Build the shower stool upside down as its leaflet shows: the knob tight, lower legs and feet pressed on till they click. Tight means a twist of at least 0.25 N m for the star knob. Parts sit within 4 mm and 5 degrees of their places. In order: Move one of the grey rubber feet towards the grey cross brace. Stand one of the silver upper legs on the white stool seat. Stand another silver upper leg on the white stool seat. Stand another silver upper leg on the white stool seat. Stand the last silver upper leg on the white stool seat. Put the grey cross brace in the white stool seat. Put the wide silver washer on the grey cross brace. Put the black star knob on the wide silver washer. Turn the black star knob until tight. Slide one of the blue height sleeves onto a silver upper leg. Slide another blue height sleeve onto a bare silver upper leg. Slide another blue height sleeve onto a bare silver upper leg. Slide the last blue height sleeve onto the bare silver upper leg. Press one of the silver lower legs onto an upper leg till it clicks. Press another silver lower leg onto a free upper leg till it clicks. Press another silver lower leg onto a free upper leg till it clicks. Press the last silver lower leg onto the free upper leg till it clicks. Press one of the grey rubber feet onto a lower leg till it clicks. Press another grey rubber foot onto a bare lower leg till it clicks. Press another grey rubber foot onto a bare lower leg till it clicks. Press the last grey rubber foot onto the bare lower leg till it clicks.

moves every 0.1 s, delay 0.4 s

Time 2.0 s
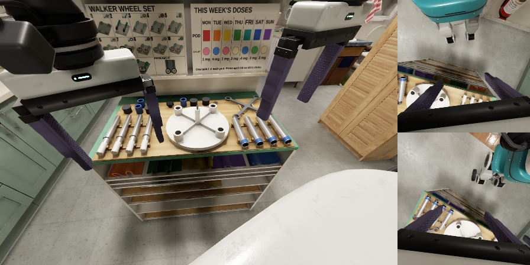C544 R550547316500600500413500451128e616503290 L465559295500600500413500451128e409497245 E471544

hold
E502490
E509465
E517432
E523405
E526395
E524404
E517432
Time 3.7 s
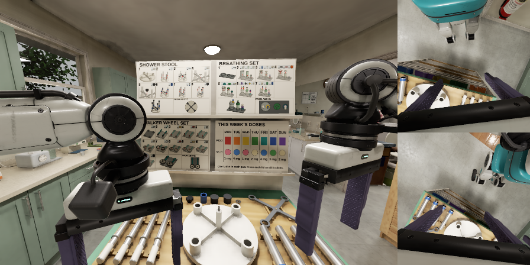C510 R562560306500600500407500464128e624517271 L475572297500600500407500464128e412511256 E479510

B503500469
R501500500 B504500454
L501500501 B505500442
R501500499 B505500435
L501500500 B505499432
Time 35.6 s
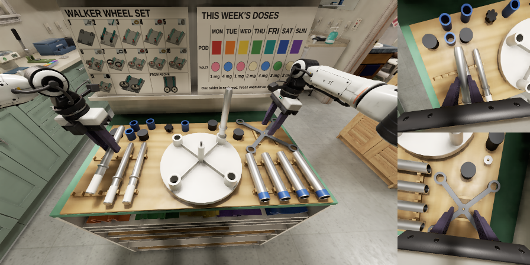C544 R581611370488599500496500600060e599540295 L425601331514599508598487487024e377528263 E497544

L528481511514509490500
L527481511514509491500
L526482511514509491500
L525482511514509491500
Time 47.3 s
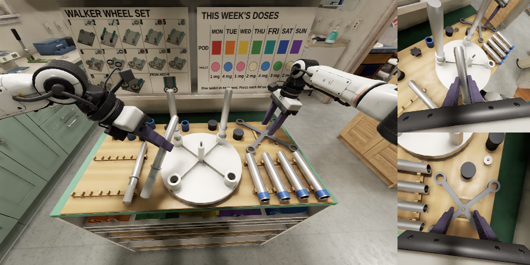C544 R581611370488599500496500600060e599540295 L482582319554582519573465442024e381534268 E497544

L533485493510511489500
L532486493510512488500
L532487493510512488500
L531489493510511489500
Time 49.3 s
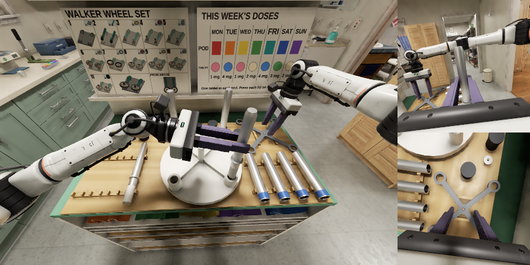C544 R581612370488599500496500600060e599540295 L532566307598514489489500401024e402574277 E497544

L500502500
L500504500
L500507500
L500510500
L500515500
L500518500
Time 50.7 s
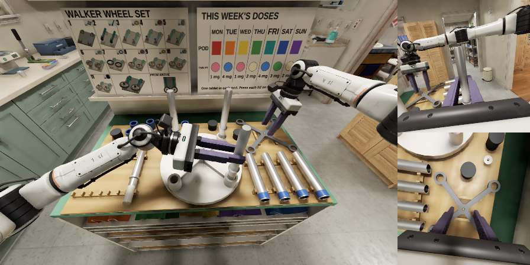C544 R581612370488599500496500600060e599540295 L532578307598514489489500401024e403581273 E497544

L500501500500501500520
hold
L500501500500500500500
hold
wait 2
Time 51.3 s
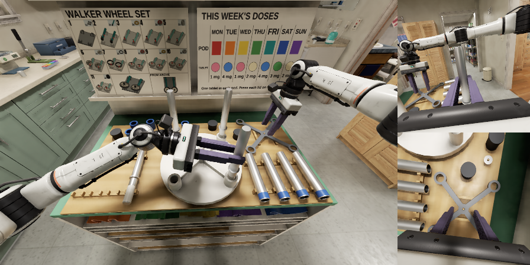C544 R581612370488599500496500600060e599540295 L532578307598514488488500401026e404581273 E497544

L498499500
L495499501
L487498502
L477497503499499501500
L471497504497496503500
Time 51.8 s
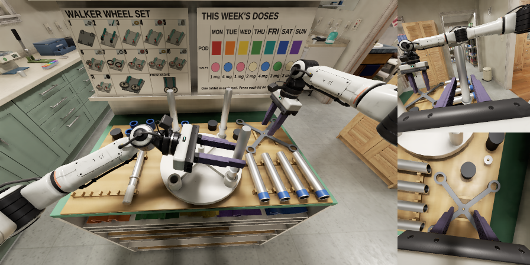C544 R581612370488599500496500600060e599540295 L532578307598514489488500401044e403581273 E497544

L472499505494493506500
L476501507492491509500
L478505507491490511500e476470497
L478507507490489511500
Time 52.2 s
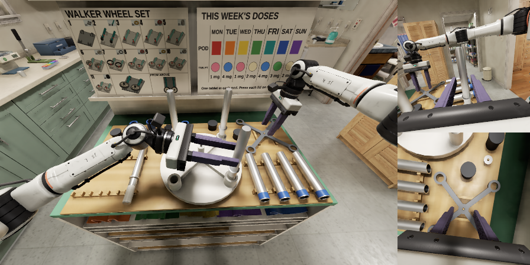C544 R581612370488599500496500600060e599540295 L526577308598514489489500401044e400580271 E497544

L477507508489489511500
L477509508489489511500
L477510509490489511500
L476511509490489511500
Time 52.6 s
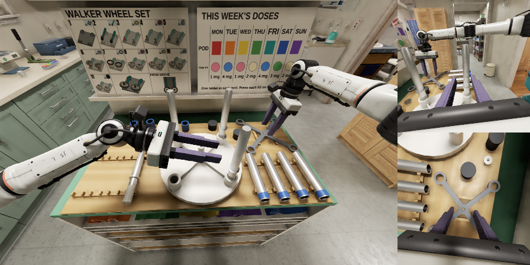C544 R581611370488599500496500600060e599540295 L513578311596528502506486401044e386566267 E497544

L475511509490489511500
L475512509490488512500
L475512509489488512500
L474512509489489511500
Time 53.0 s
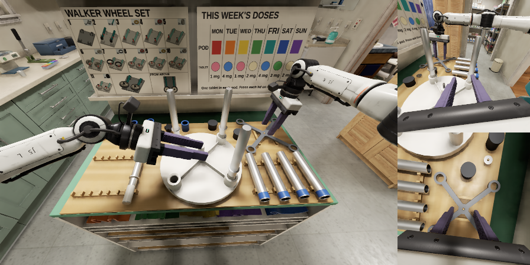C544 R581611370488599500496500600060e599540295 L504581314590542511523475406044e381558265 E497544

L473512508490489511500
L473512508490489512500
L473511508490488512500
L473512508489488511500
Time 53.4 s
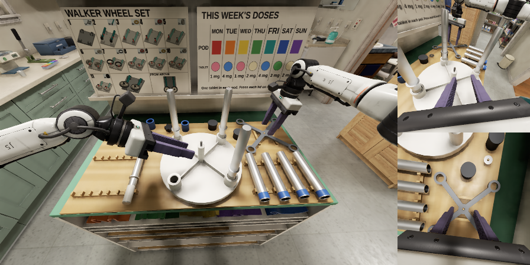C544 R581611370488599500496500600060e599540295 L492587318577561518547465419044e378549263 E497544

L473512508489489511500
L473512507490489511500
L473511507490489512500e504490507
L472511507490489512500e507489510
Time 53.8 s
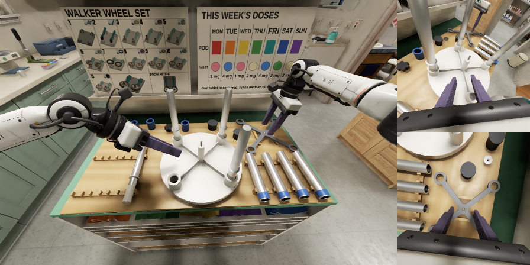C544 R581611370488599500496500600060e599540295 L481592321564574520564464432044e378546264 E497544

L472511507490488512500
L473511507490488511500
L473510507490489511500
L474511505490489512500
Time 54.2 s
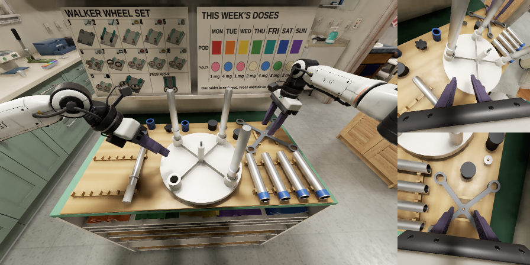C544 R581611370488599500496500600060e599540295 L469597325547587516580466451044e379543266 E497544

L476510505490489512500
L479509504490489511500
L481509503490488511500
L485507502490489511500
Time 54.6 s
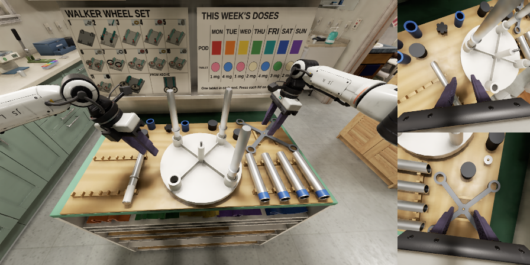C544 R581611370488599500496500600060e599540295 L455602328527596507593476473044e384540272 E497544

L489505501491490511500
L493504500493492508500
L496502499496495505500
L498501499
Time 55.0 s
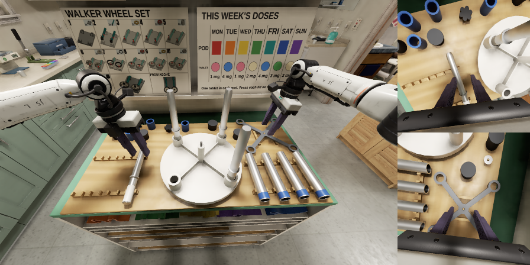C544 R581611370488599500496500600060e599540295 L447606329512599497599488491044e388539276 E497544

L500500500500500501500
hold
hold
hold
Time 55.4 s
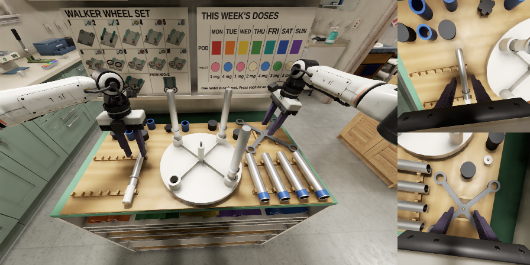C544 R581611370488599500496500600060e599540295 L444608329501599486600499504044e394538281 E497544

hold
L500504500
L500510499
L499518497
L499523496
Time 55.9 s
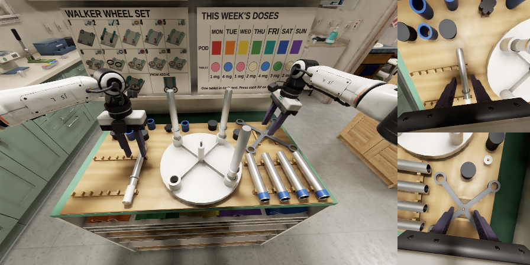C544 R581611370488599500496500600060e599540295 L444608329500599486600500504044e394538282 E497544

L500522497500499500500
L500518498500499500460
L500512498500500500460
L500507499500500500460
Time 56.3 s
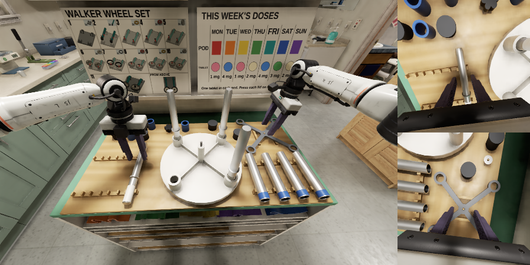C544 R581611370488599500496500600060e599540295 L443615328501599486600500504044e394541281 E497544

L500503500500500500469
hold
hold
hold
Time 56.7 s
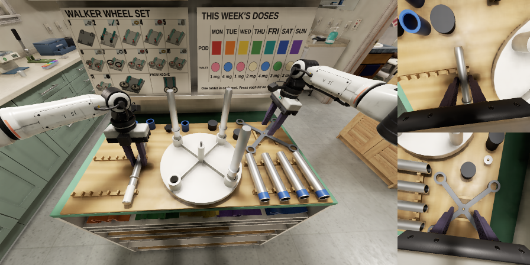C544 R581611370488599500496500600060e599540295 L444620328501599486600500504024e394543281 E497544

hold
L500500500
L500496500
L500487500501501499500
L501477500502502497500e493488495
L504474499505505495500e489486492
L507476499508508493500
L510477497509509491500
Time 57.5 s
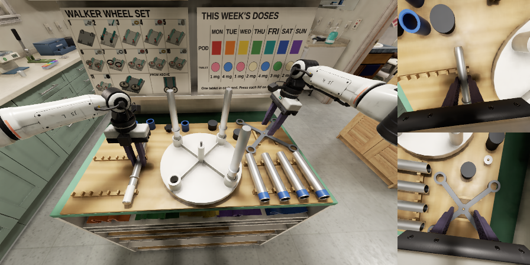C544 R581611369488599500496500600060e599540295 L444619327501599486600500504024e393542281 E497544

L512478495510510490500
L514480494511510490500
L515480494510510490500
L516481493510510490500
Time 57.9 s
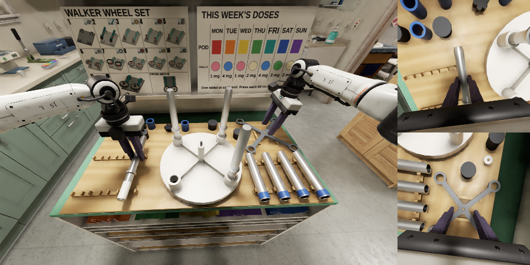C544 R581611369488599500496500600060e599539295 L446608327508600496599492495024e387537275 E497544

L517481493510510490500
L516481492511511490500
L515481492511511490500
L515482492510510490500
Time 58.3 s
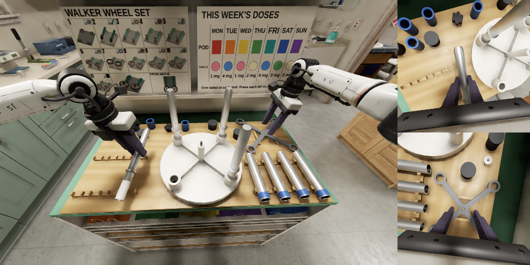C544 R581611370488599500496500600060e599539295 L451600325521597508596481479024e381537269 E497544

L516482492510510490500
L515482492511511489500
L514482492511511489500
L514482492510510490500
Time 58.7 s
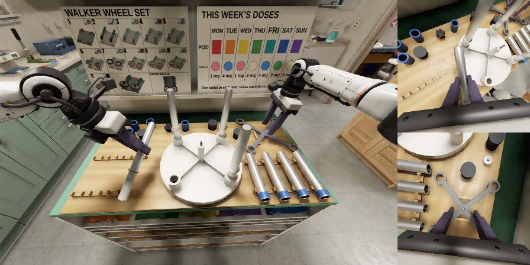C544 R581611370488599500496500600060e599539295 L459590321540589520586471458024e374538259 E497544

L514482492510510490500
L514483492511511490500
L514484491511511490500
L514484492511510490500
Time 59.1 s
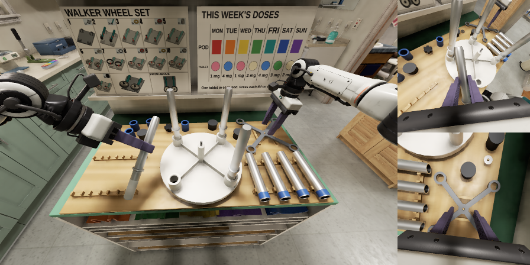C544 R581611370488599500496500600060e599539295 L466582318557578527573467440024e370540250 E497544

L514485492510510490500
L513486492510510490500
L513487492511511490500
L513488491511511490500
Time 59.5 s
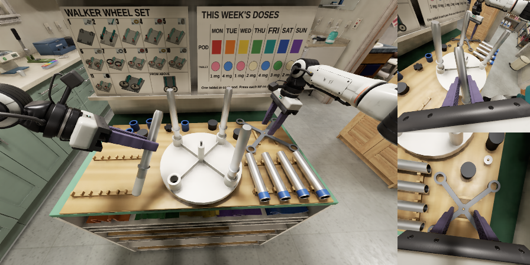C544 R581611370488599500496500600060e599539295 L471576314570566528559469426024e368541245 E497544

L512490492511510490500
L511492492511510490500
L510493493511511490500
L509495493511511490500
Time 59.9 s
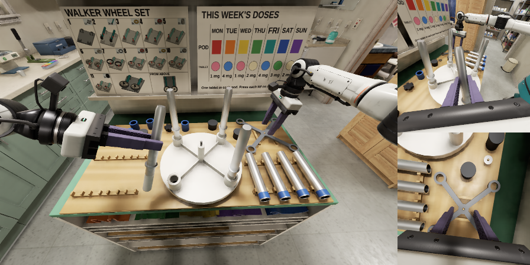C544 R581611370488599500496500600060e599539295 L478569310584547525540475412024e367544241 E497544

L508497493511510490500e503511504
L506498495511509490500
L504499496509508492500
L503501497506506495500
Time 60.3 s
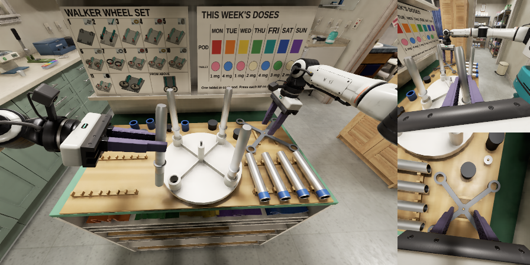C544 R581611370488599500496500600060e599539295 L482565307594530517522486404024e368548241 E497544

L501501499503503497500
hold
L500500500501501500500
hold
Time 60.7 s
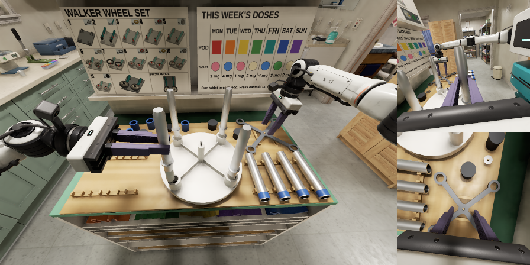C544 R581611370488599500496500600060e599540295 L485565305598516508509498400024e369554243 E497544

L500500500500500500500
hold
hold
hold
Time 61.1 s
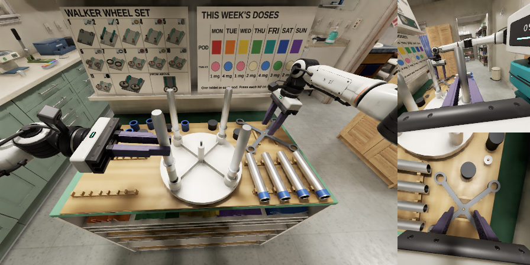C544 R581611370488599500496500600060e599540295 L485565305599514506506500400024e370554244 E497544

L501502500
L501504499
L501506499
L500509500
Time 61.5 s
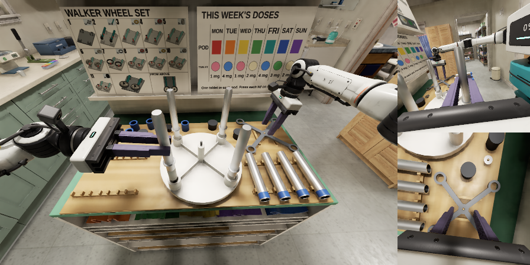C544 R581611370488599500496500600060e599540295 L485565305599514506506500400024e370554243 E497544

L500514500
L500518500
L500518500
L500516500
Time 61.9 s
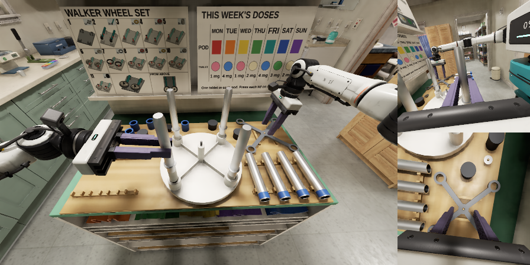C544 R581611370488599500496500600060e599540295 L485567304599514506506500400024e370555243 E497544

L500511500
L500506500
L500502500
hold
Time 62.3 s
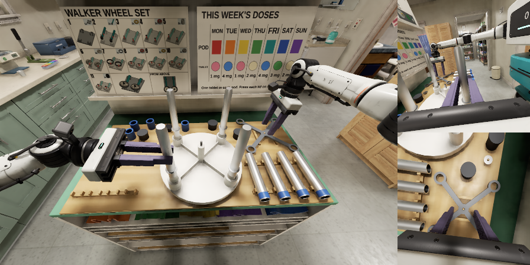C544 R581611370488599500496500600060e599540295 L485576305599514506506500400024e370558243 E497544

hold
L500500500500500500520
hold
hold
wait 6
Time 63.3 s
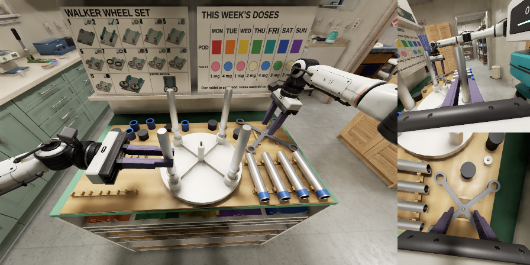C544 R581611370488599500496500600060e599540295 L485577305599514506506500400024e371559243 E497544

hold
R500502500 L499500500
R499505500 L497500500
R499509499 L493499500
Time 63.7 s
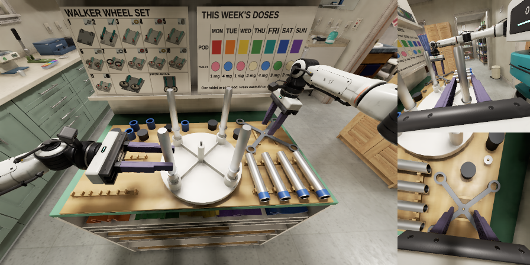C544 R581611370488599500496500600060e599540295 L485577305599514506506500400044e371559243 E497544

R499514499 L486498499
R498517499 L482498499
R498515500 L481498499
R499511500 L484497499
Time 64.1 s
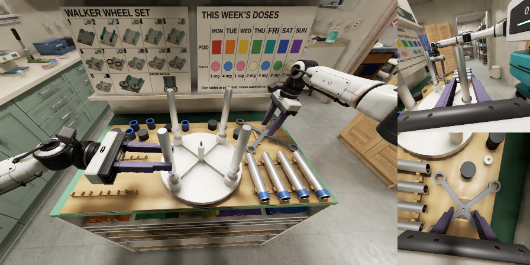C544 R580613369488599500496500600060e599540295 L484577304599514506506500400044e370558242 E497544

R499507500 L491498499
L496500499
hold
R500500500
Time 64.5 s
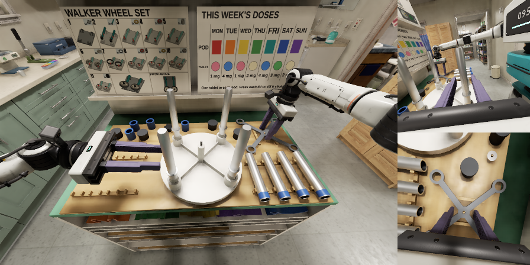C544 R580619369488599500496500600060e598544296 L476576304599514506506500400044e368555238 E497544

R500500500500500500460
R500500500500500500460
R500500500500500500460
hold
R500500500500500500460
R500500500500500500490
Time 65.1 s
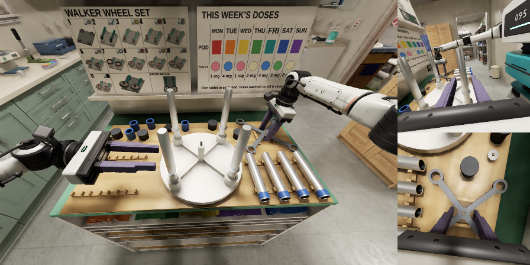C544 R580620369488599500496500600060e598544296 L475576304599514506506500400044e368555237 E497544

R500500500500500500490
R500500500500500500490
hold
hold
hold
